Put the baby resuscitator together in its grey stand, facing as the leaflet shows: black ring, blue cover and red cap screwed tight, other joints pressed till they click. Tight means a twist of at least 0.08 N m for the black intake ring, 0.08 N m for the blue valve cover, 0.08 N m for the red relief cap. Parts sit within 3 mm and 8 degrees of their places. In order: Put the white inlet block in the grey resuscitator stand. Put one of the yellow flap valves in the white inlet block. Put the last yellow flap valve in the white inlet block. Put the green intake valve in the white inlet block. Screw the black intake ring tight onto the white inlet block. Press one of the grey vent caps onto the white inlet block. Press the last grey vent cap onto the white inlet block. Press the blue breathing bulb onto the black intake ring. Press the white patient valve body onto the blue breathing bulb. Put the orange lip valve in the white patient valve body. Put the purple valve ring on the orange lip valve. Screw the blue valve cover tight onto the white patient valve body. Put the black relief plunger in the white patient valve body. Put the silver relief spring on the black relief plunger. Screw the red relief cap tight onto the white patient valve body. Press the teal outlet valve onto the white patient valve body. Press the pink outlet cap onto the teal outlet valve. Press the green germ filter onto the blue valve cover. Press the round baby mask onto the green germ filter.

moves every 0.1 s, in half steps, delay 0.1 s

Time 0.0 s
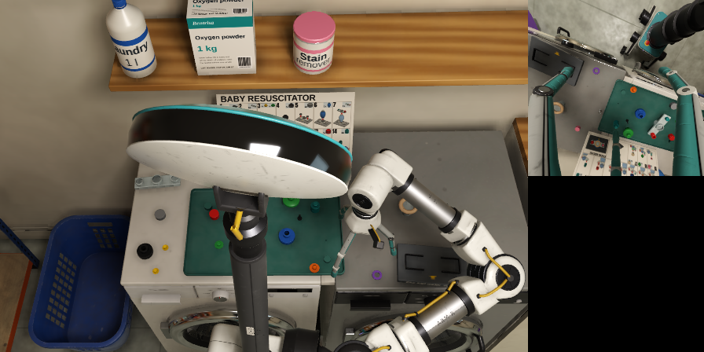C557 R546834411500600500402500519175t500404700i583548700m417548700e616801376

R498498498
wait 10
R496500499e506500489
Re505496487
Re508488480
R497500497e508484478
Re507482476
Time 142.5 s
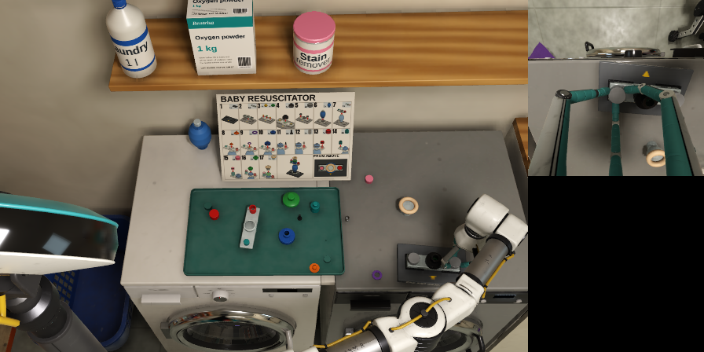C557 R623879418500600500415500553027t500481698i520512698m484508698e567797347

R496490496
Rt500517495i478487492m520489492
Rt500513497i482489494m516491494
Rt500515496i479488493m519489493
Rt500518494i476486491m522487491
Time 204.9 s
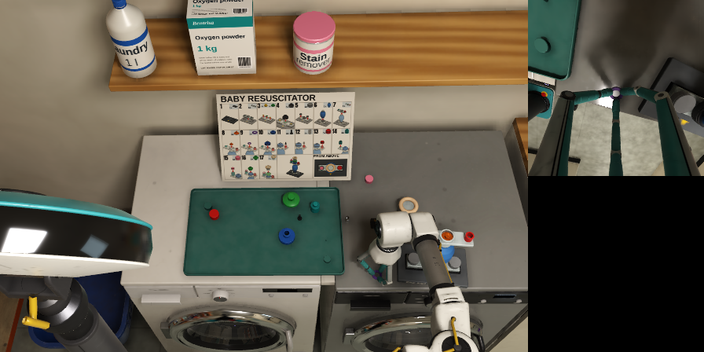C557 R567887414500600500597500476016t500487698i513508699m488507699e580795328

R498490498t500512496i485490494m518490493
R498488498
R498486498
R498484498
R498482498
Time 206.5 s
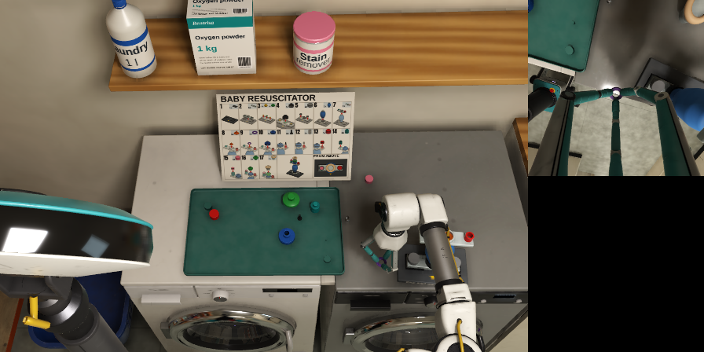C557 R567861414500600501597500476015t500487698i513508699m487507699e580792326

R520348501498502500500
R548362505
R579382510
R611412514500502500500
R630442517500504500500
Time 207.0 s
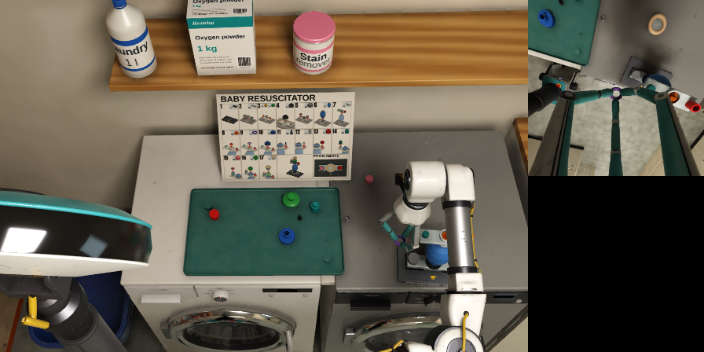C557 R577830416500600500597500475015t500487698i512509699m487507699e580787330

R632466517
R619482516500504498500
R593510513
R567534509
R538546503
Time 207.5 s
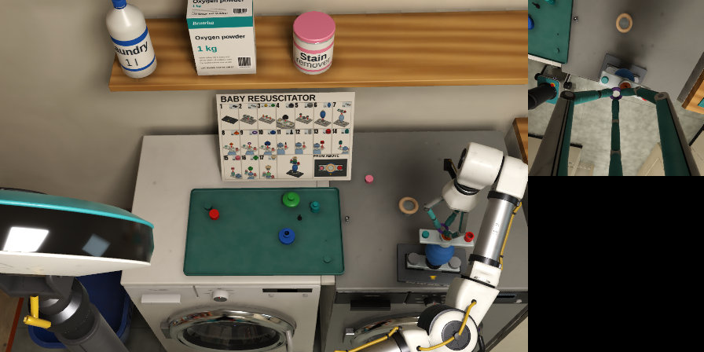C557 R604826419498600500596502472015t500487698i512509699m487506699e577784339

R518540499
R504522498
R498508498
hold
hold
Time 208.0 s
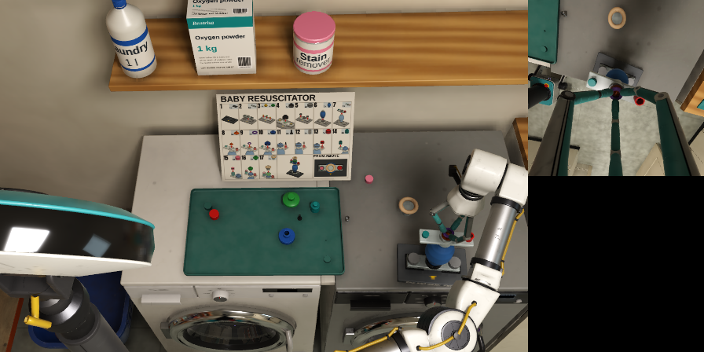C557 R608833420499600500596501472015t500487698i512509699m487506699e577786339

hold
hold
Re500488498
Re500488498
hold
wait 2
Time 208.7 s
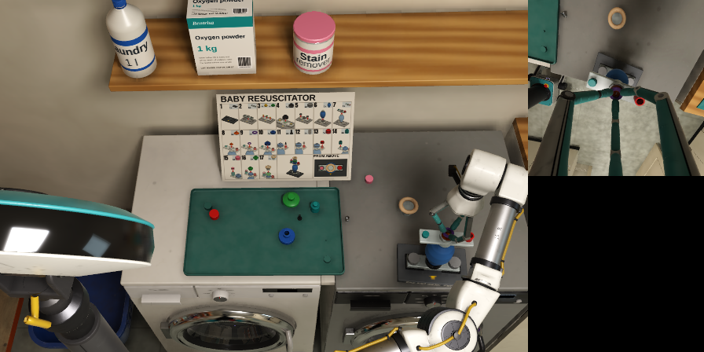C557 R608833420500600500596500472015t500487698i512509699m487506699e577785339

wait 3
R498504496
R498510496
R498512496
R498510496500504500500
R498504496500524500500
R498502498500546500500
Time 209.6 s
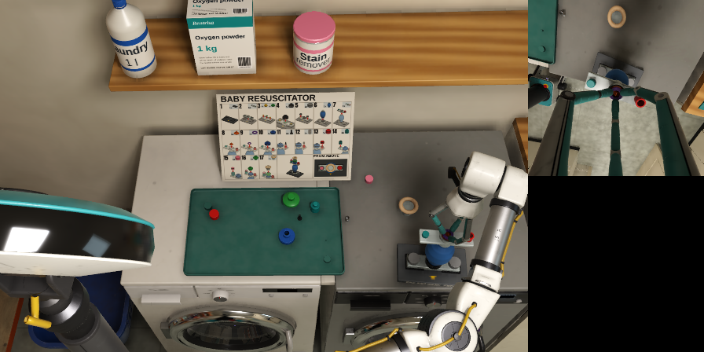C557 R608835420500600500596500472015t500487698i512509699m487506699e578786338

R498498500500562500500
R498498500500566500500
R496498498500568498500
R494500496500566498500
R496498494500566500500
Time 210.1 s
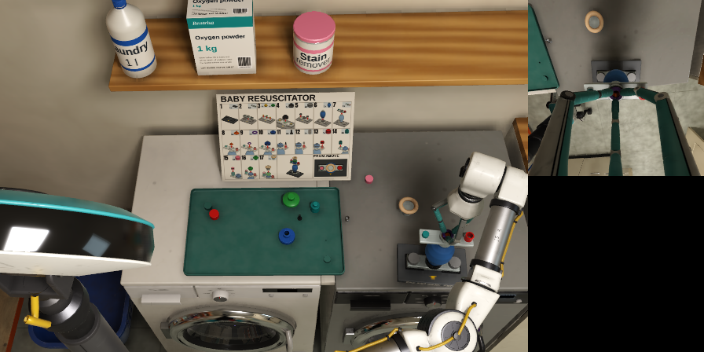C557 R608836420500600500575500434015t500487698i512509699m487506699e577786339

R498498494500566500500
R500498496500568500500
R500498498500568500500
R498498498500568500500
R496500498500564500500
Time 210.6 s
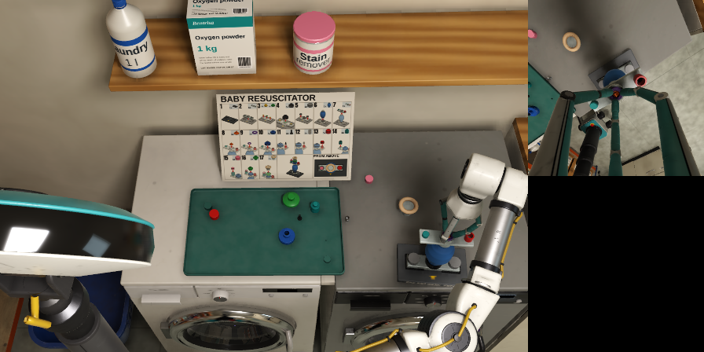C557 R608836420500600500532500405015t500487698i512509699m487506699e578787338

R496500496500544500500
hold
hold
hold
hold
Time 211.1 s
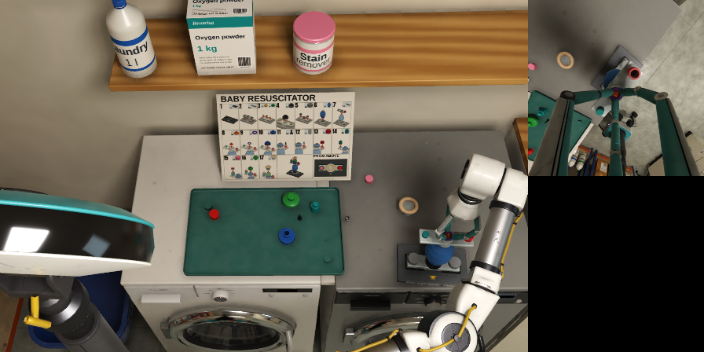C557 R608836419500600500503500400015t500487698i512509699m487506699e578787338

Rt500510497i488491495m516492494
Rt500500499i497497498m506498497
Rt500490501i508503500m494505500
Rt500486501i512505501m490508500
Rt500487501m488508501
Rt500495501
Rt500499500m498501500
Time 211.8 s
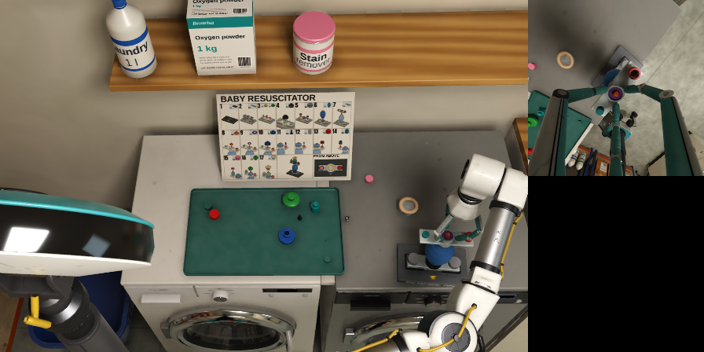C557 R608836419500600500503500400039t500473699i522513699m478513699e578787338

hold
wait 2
R494474498
R488456503500498500500t500502500i498499500m502499500
R465450517500492500500t500503499i495498499m504498499
R438462532500484498500t500508498i490494497m510494497
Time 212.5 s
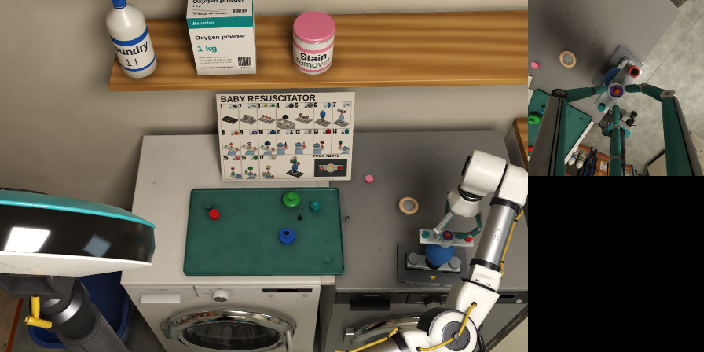C557 R607832420499600500504500400040t500473699i523513700m477514699e577786339

R409492551500474498500t500501500i498499500m502499500
R390520562500470498500t500498501i504502501m497501501
R380540567500466500500
R375546569500464502500
R370546567500464502500
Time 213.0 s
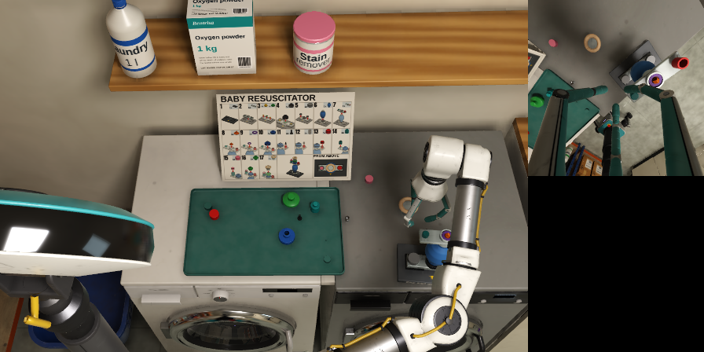C557 R586834433501600500525500403037t500475699i522512699m478512699e575787347

R368548564500464500500
R364550554500464500500
R361550544502462502500
R360550534502462502500
R357552524500464502500
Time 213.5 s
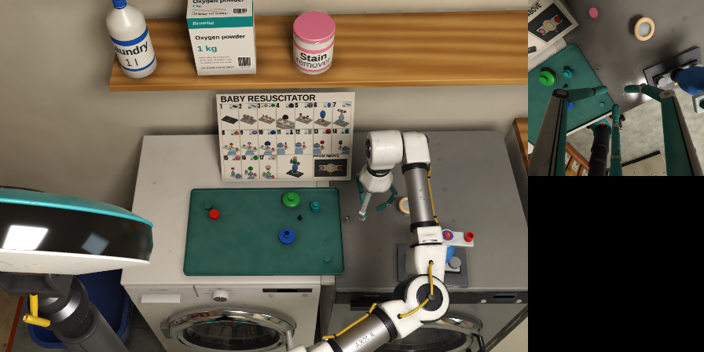C557 R557846446500600500551500414037t500475699i522513699m478512699e569792359

R355552512500464500500e473522540
R354554502500464500500
R355552494500464502500
R357552490500464502500
R365554490500466502500
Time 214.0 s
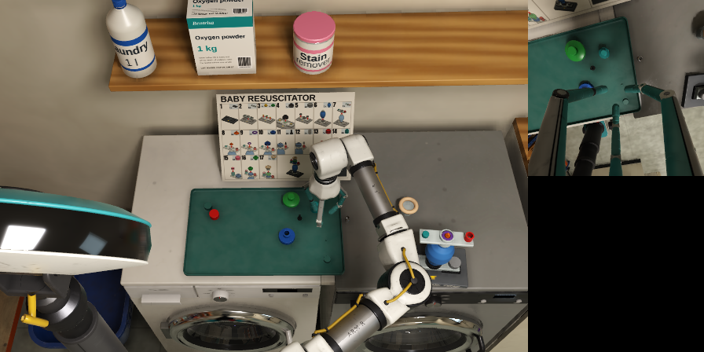C557 R525858449501600500573499432037t500475699i522513699m478512699e563797368

R377554489500470500500
R407562489500478500500
R437566492500484502500
R470560496
R486544497
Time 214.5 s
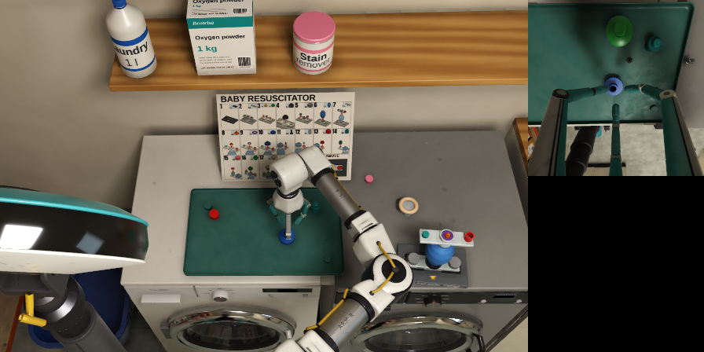C557 R503872447501600499585499447037t500475699i522513699m478512699e555804376

R496524496
hold
hold
hold
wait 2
R498510498
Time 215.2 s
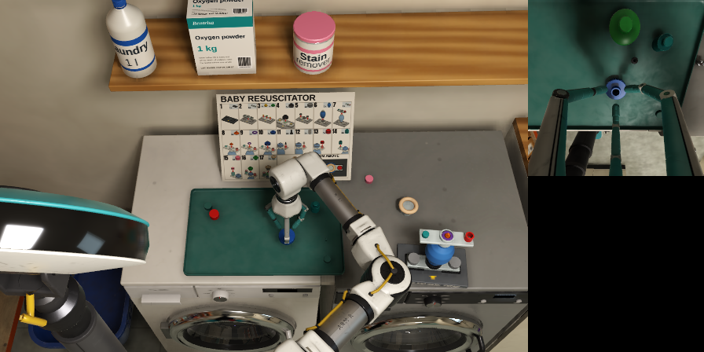C557 R502877447500600500585500448037t500475699i522513699m478512699e555807376

R498520498
R498526496
R498522498
R498512498
hold
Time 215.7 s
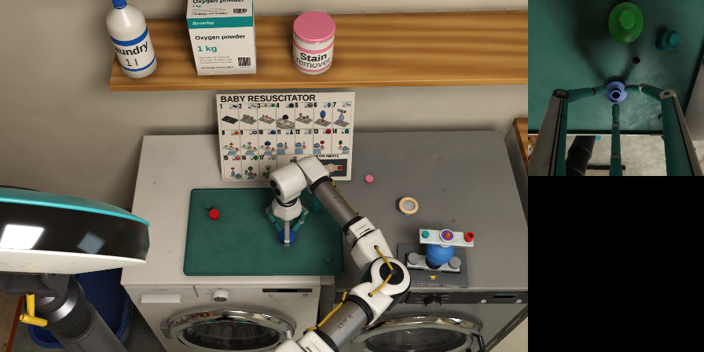C557 R502881447500600500585500448037t500475699i522513699m478512699e555809375

hold
Rt500502500i498499500m502500500
Rt500504500i496498500m503498500
Rt500504500
Rt500504500i496498500m503498500
Rt500504500i496498500m503498500
Rt500504500i496498500m503499500
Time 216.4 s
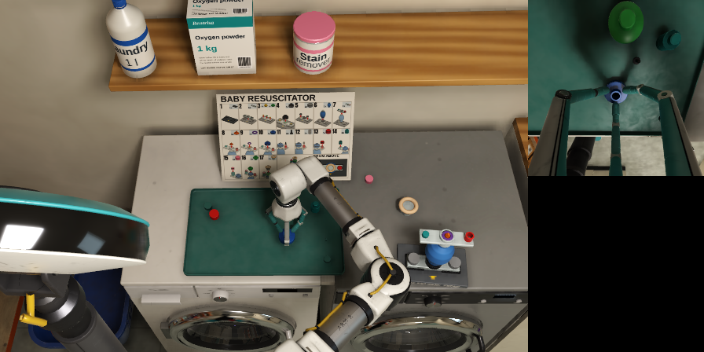C557 R502882447500600500585500448029t500479699i518510699m481510699e555809375

Rt500504500i496498500m503499500
Rt500504500i496498500m503498500
Rt500504500i496497500m503498500
Rt500499500i501500500m499500500
Rt500505498i493496497m506497498
Rt500511496i486491494m513493495
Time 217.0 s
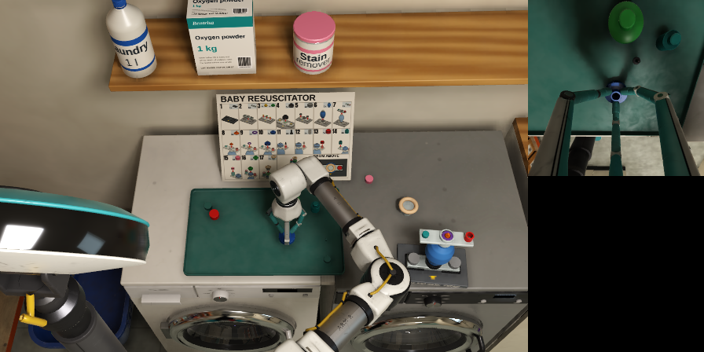C557 R502882447500600500585500448020t500484699i514508700m485509699e555809375

Rt500515495i481489492m519489493
hold
hold
R498474498
R502448498i483491493
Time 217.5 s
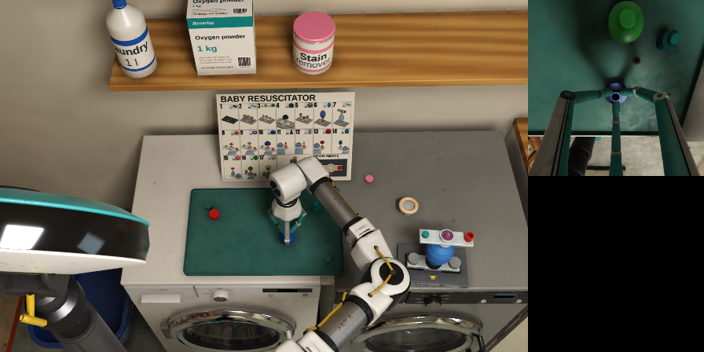C557 R502882447500600500585500448016t500486699i511507699m486509699e555809375

R520416499502498498500
R544398497
R582400496500494500500
R612412494500492500500
R634426492500492500500m518488492
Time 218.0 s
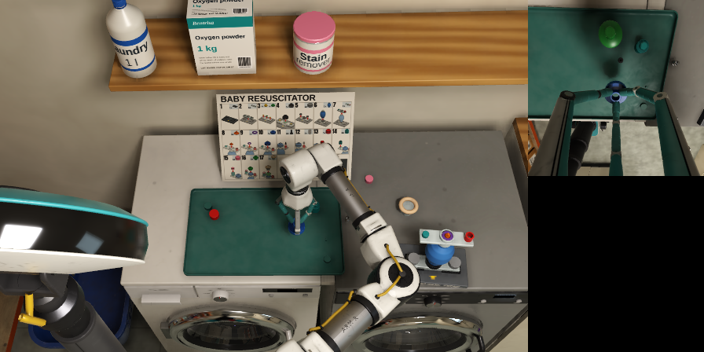C557 R512864447500600500586500450016t500486699i511507699m486509699e558802373

R640430494500492500500
R644430494500490500500
R644430494500490500500
R642428494500490498500
R642430492500490498500
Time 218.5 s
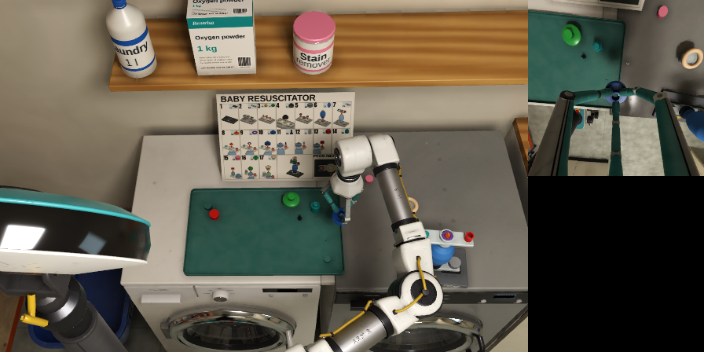C557 R544848446499600500590501456016t500486699i511507699m486508699e567795362

R642430492500490498500
R641430488500492498500
R640430474500492498500
R636432460500490498500
R630436439500490498500i483492493
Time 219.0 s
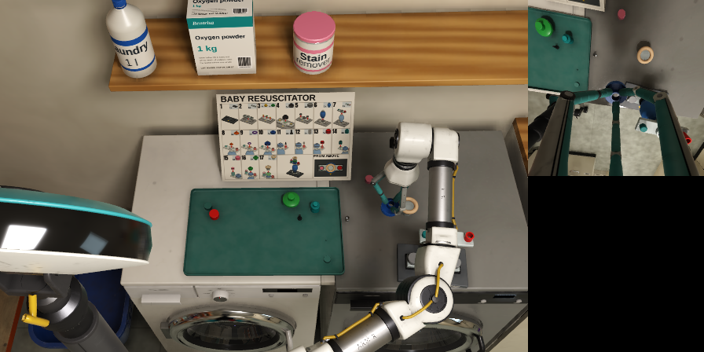C557 R577833443499600500593501462016t500486699i511507699m486508699e570788358

R621438421500490498500
R608446412500492498500
R592456413500492498500
R573486429500494498500
R552516446500494498500
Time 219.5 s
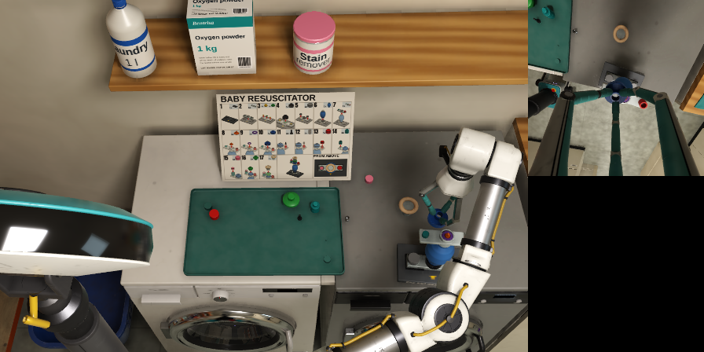C557 R602822426499600500595501469016t500486699i511508698m485508699e574782348

R530536466i484491494
R513536483
R500522494
hold
hold
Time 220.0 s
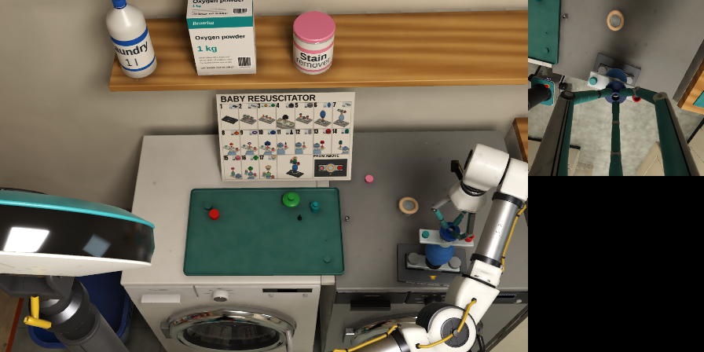C557 R608828420500600500596500471016t500486699i511507699m485508699e577784341

hold
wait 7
R498504498
R498510498t499513496i485491494m520488492
R498514496
R496510496502496500500
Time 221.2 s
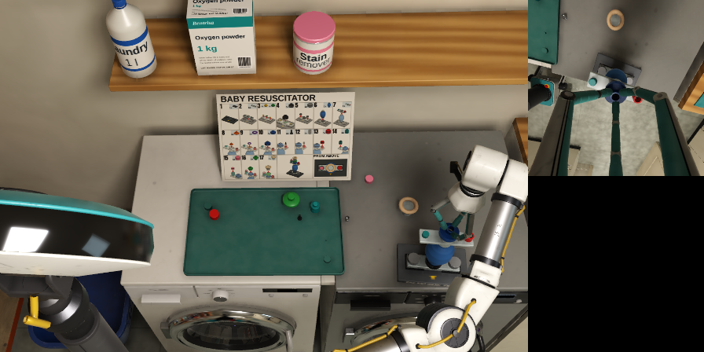C557 R608830420500600500596500471016t500486699i511507699m485508699e577785341

R496506496502478500500
R496502498500458500500
R496500498500444500500
R496498500500438500500
R494498498500438500500
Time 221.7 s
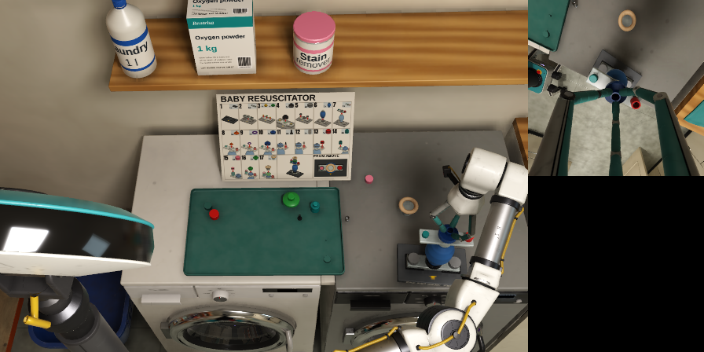C557 R608832420500600500600500496016t500486699i511507699m486508699e577786340

R494498496500438500500
R494498494500438500500
R497498492500438500500t499513496i485492495
R500498494500438500500
R500498496500438500500
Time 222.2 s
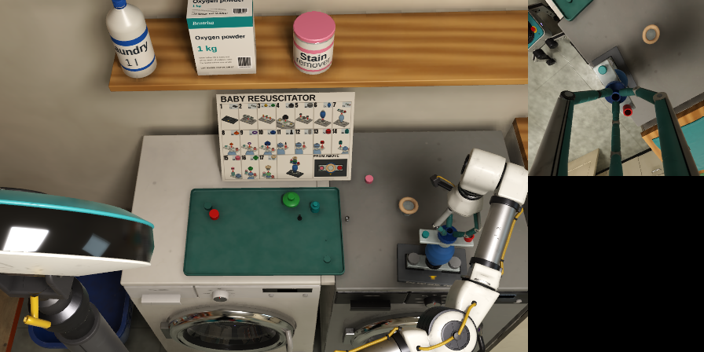C557 R607832420500600500590500543016t500486699i511507699m486508699e577786339

R498498498500438500500
R496498498500442500500t499513496m520487491
R496498496500458500500
hold
hold
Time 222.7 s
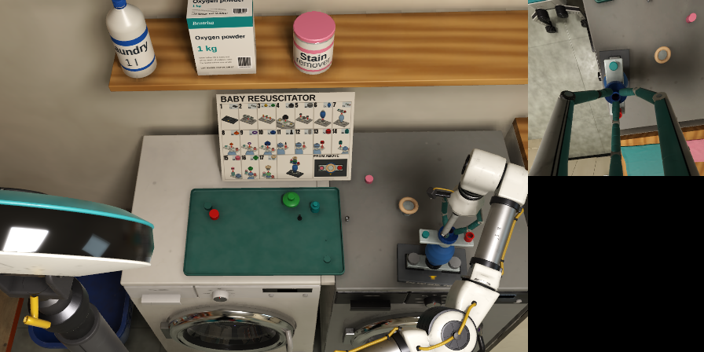C557 R607832420500600500565500576016t500486699i511507699m486508699e577786339

hold
Rt499508497i491496496m514491494
Rt499508497
Rt499508498i491496497m515491494
Rt499509498
R496496496
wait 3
R498500496
R498502496500508500500
R498502498500550500500e500498502
R498502500500596500500t499509497i488494496m516490494
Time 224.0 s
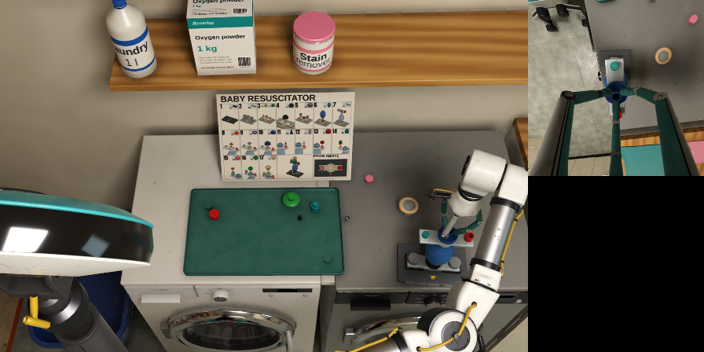C557 R607833420500600500567500574017t500486699i512508699m486508698e577786339

R500500500500630500500t499510496i486494495m517488493
R500500500500642500500t499512496i483493494m518487492
R500500498500646498500t499512495i482493493m519487491
R500500498500646498500
R500500498500646500500t499512496m519488492
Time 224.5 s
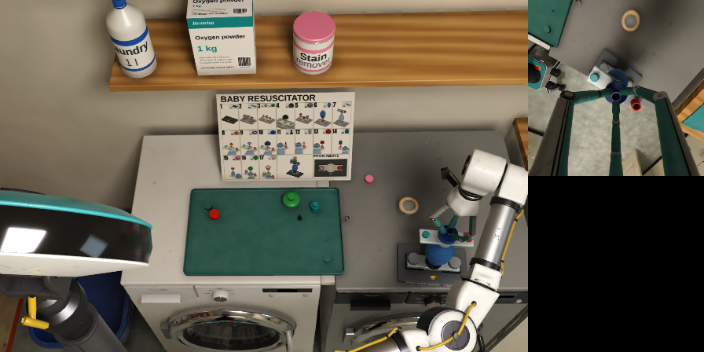C557 R608833420500600500599500485016t500486698i513506699m487508698e577786339

R500500496500646500500
R500500496500644500500
R500498496500644500500t499513496i482495494m518489492
R500498496500644500500e500498504
R500498494500644500500
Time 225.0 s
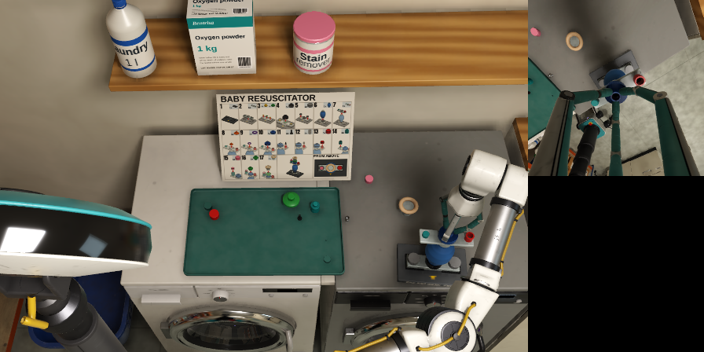C557 R608833420500600500530500405016t500486698i512507699m486507698e577786339

R498498494500644500500
R498498494500644500500
R498498494498646500500
R498498494498646500500
R496498494498644500500
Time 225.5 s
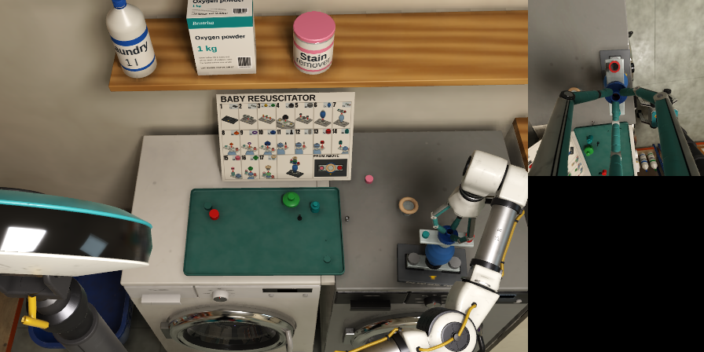C557 R608833419500600500428500431016t500486698i511508699m486507698e577787339

R496498494500644500500
R496498494500644500500
R496498496500644500500t499512496i483492493
R494498496500644500500
R494498498498644500500e500496504
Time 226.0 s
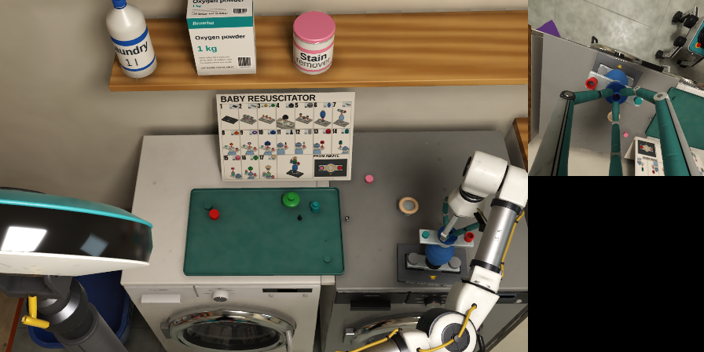C557 R608833419500600500406500534016t500487698i512508699m485508698e577787339

R494498498500644500500t499511497m520490493
R496498498500644500500
R496498498500644500500
R496498500500638500500t499511497i482493494m521488492
R496498500500596500500
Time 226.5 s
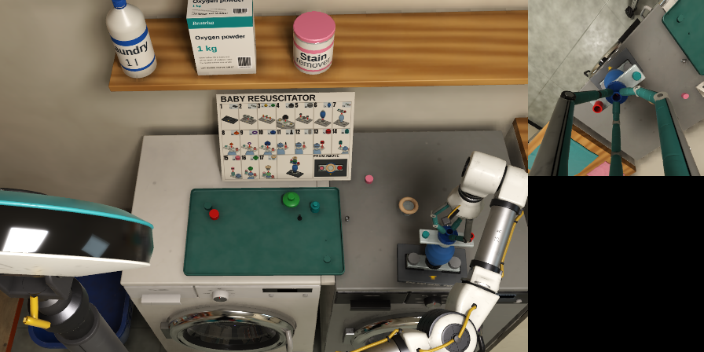C557 R608833419500600500489500599016t500487698i512507699m486509698e578787338

R496496498500548500500
Rt499508497i484495494m517490493
Rt499506498i487497496m514492495
Rt499506498m515491494
Rt499505498i490497497m512493495
R498498498t500502500i497499499m504498499
Rt500499500i501500500m499500500
Ri501500500m499501500
Rt500498500i501501500m499501500
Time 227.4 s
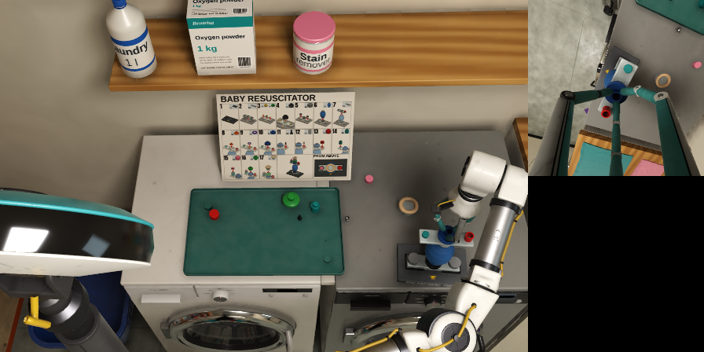C557 R607833419500600500520500598020t500485699i514508700m485509699e577787339

Rt500498500i502501500m498501500
Rt500494500i505503500m495502500
Rt500494500
Ri504502500m498501501
Rt500498501
hold
Rt500499500
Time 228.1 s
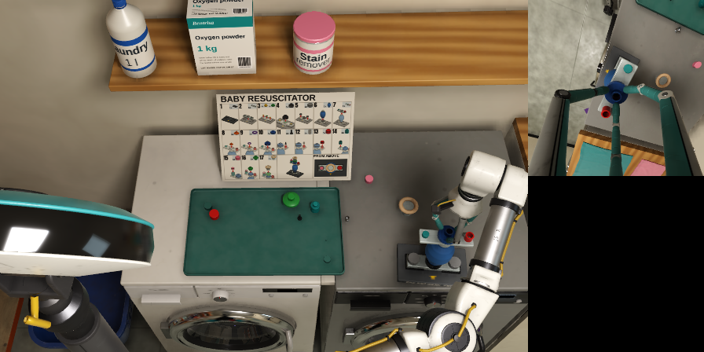C557 R608833419500600500520500598033t500477700i520512700m480512700e577787339

R496496496500492500500m499500500
R496496496500452500500
R496496498500404500500
R498498498500370500500
R498498498500358500500
R498498498500356500500
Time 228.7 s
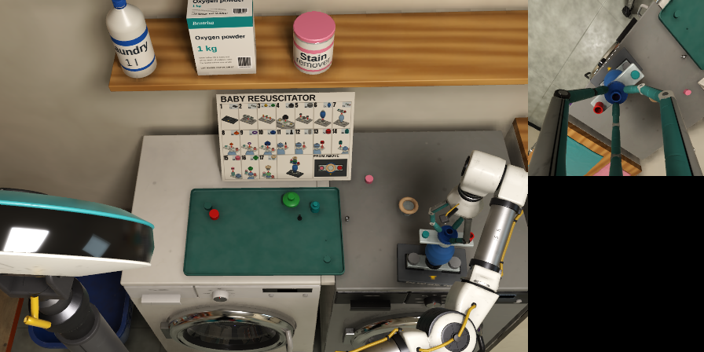C557 R607833419500600500474500596034t500477699i520512700m479512700e577787339

R496496498502356500500
R496496498502356500500
R498496498500354500500
R498496496500354500500
R498498498500354500500
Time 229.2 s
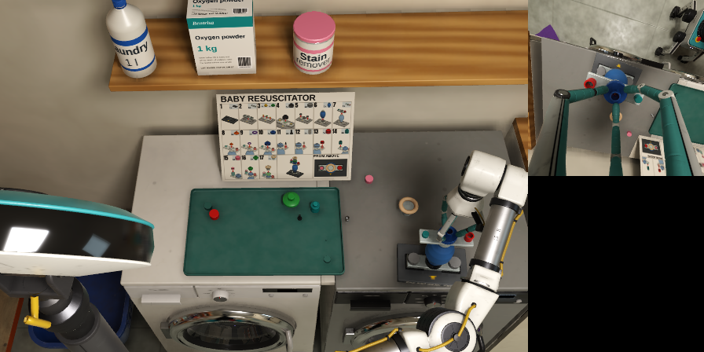C557 R608833419500600500402500519034t500477699i520512700m479512700e577787339

R496498498502356500500
R496496498502356500500e500494502
R496496498502356500500
R498496496500356500500
R498498496500356500500
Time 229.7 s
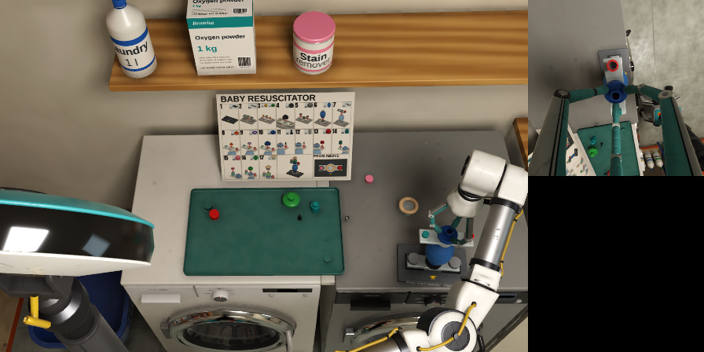C557 R608833420500600500440500420034t500477699i520512700m479512700e577786339

R498498498500354500500
R496498498502354500500
R496496498502354500500
R498496496502356500500
R498496496500356500500
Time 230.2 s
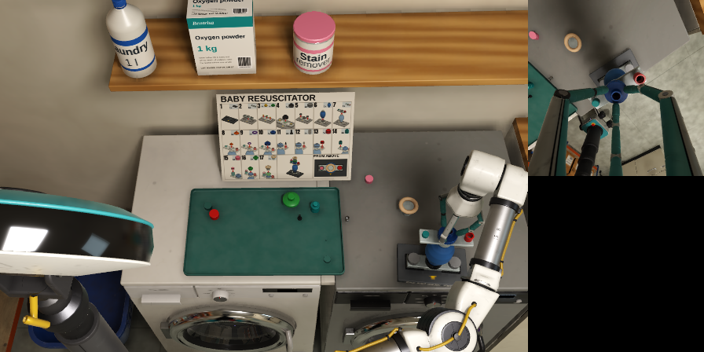C557 R608833420500600500546500411034t500477699i520512700m479512700e577786339

R498498498500356500500
R498498498500356500500
R498498498502354500500
R498496498502354500500t500502500i497498500m503498500
R498496496500356500500t500504500i495497500m505497500
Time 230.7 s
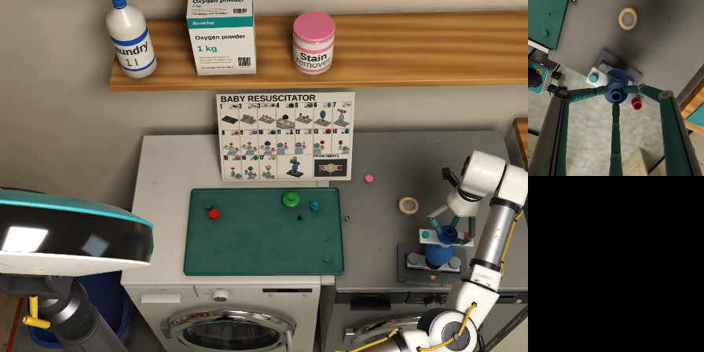C557 R608834420500600500600500502034t500477699i520512700m479512700e577786339

R496496498500364500500t500504500
R496498498500404500500t500504500i495497500m505497500
R496498498500460500500t500504500i495497500m505497500
R498498496500536500500t500504500i495497500m505497500
R498496496500594500500t500504500i500500499m501500499
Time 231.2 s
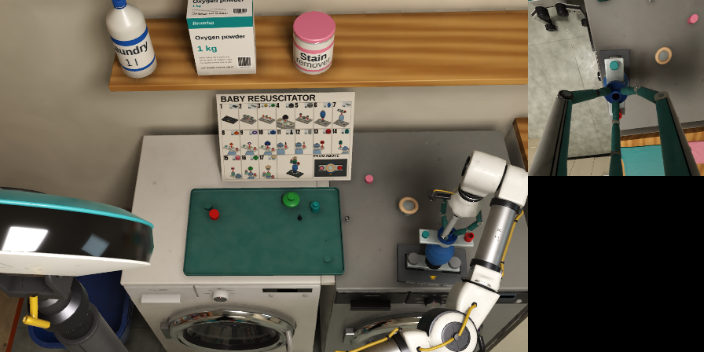C557 R608834420500600500564500577020t500483699i514508700m486508700e577786339

R498498498500630500500t500503499i494497498m506496498
R496498498500642500500t500508497i485494495m513491495
R496496498500644500500t500513495i478490492m519487492
R496496498500644500500t500514495m519488492
R496496496500644500500
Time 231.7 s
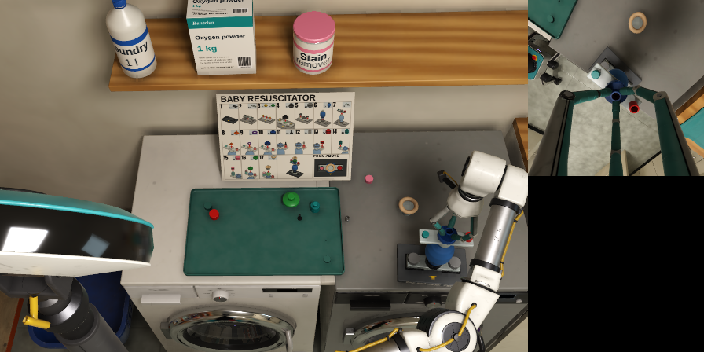C557 R608834420500600500600500498016t500485699i513507699m488507700e577787339

R496496496500646500500
R498496496500646500500
R498496498500646500500
R496496498500644500500
R496496498500644500500
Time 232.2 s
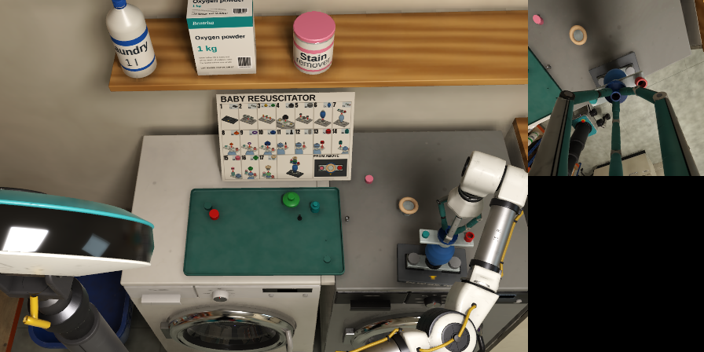C557 R608834420500600500542500409016t500485699i513507699m488507700e577788339

R496496496500644500500
R498496498500646500500
R498496498498646500500e500488504
R496496498498646500500i479491492
R498496496500646500500
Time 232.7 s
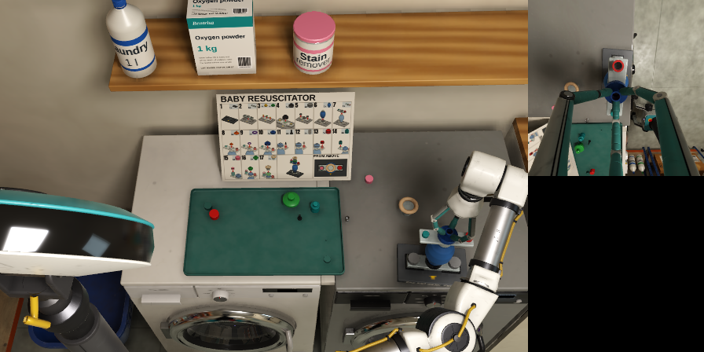C557 R608834420500600500437500423016t500486699i513507699m488507700e577788339

R498496496500644500500
R498496496500644500500
R496496498500644500500
R496496498500646500500
R496496496500646500500
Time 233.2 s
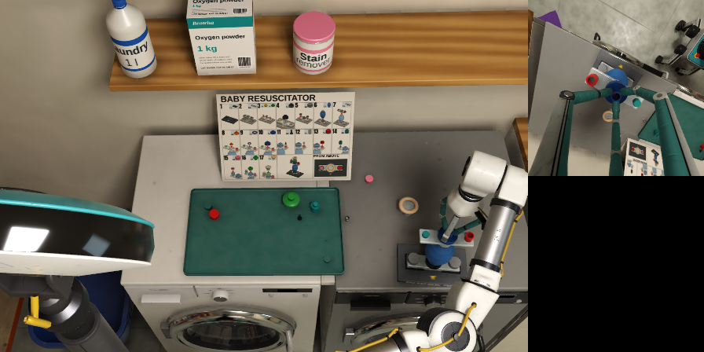C557 R608834420500600500403500523016t500486699i512507699m488507700e577787339

R498496496498646500500
R498496496498644500500
R496496498500644500500
R496496496500636500500e500498504
R498496496500596500500
